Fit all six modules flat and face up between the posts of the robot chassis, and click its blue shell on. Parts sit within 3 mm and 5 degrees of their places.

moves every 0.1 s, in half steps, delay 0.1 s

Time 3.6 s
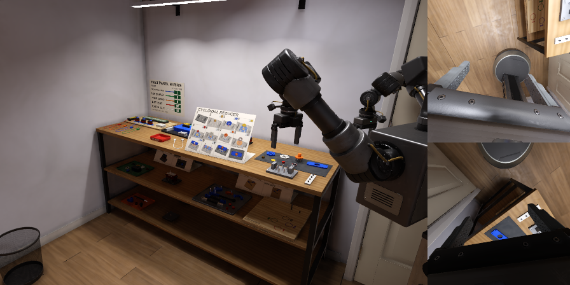C519 R674599554500600500412500453110e731521579 L573587511500600500588500547110e550513452

R500452500e500454500 L500454500e500452500
R501452498e500452500 L500452500e500452500
R501452498e500452500 L500452500e500452500
R500452500e500452500 L500452500e500452500
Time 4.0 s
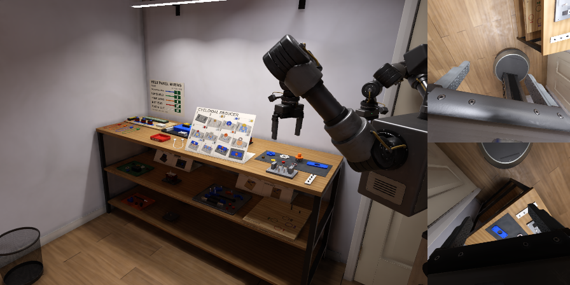C519 R674590554500600500412500453110e731512579 L573578511500600500588500547110e550503452

R500452500e500452500 L500452500e500452500
R500452500e500452500 L500452500e500452500
R500454500e500454500 L500452500e500454500
R500454500e500456500 L500454500e500456500
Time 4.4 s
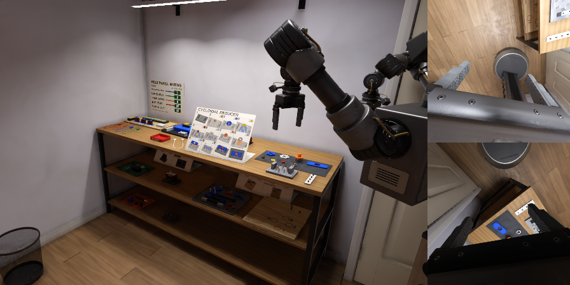C519 R674581554500600500412500453110e731502579 L573569511500600500588500547110e550494452

R500456500e500456500 L500456500e500456500
R500456500e500456500 L500456500e500456500
R500458500e500456500 L501458498e499456502
R500456500e499456502 L501456498e499456502
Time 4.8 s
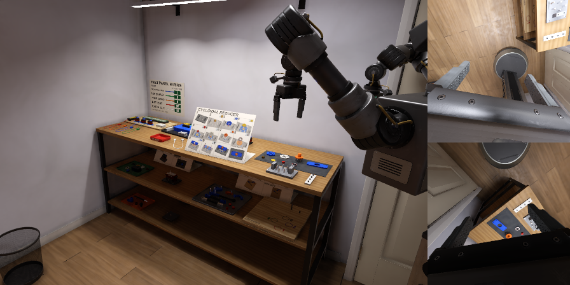C519 R674572554500600500412500453110e731493579 L573560511500600500588500547110e550485452

R500456500e499456502 L500456500e499454502
R500462500e498458503 L500462500e498456503
R500472500e497466505 L500472500e495464504
R500482500e498478503 L500484500e496478502
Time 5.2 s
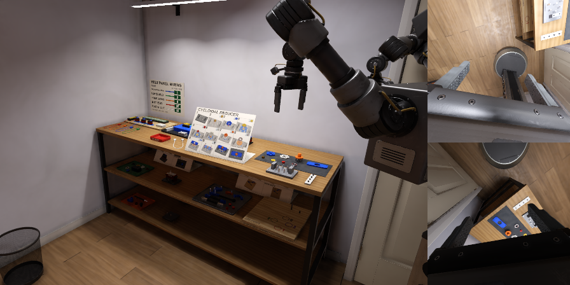C519 R674564554500600500412500453110e731485579 L573552511500600500588500547110e550476453

hold
hold
hold
hold
hold
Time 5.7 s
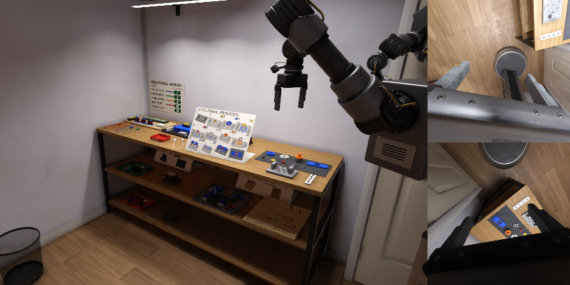C519 R674563554500600500412500453110e730482580 L573551511500600500588500547110e549474453

hold
B500500504
B500500512
B500500522
B500500531
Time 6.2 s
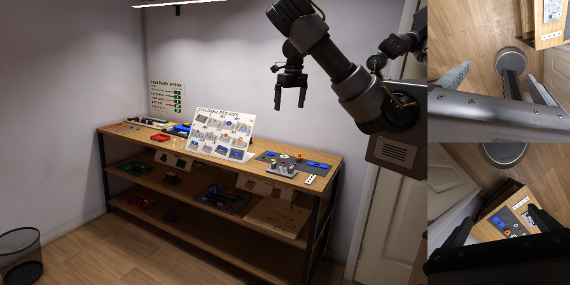C519 R673563554500600500412500452110e729482581 L572551510500600500587500549110e549474451

L498500496 B500500539
B500500547
R498500499 B500500555
B500500562
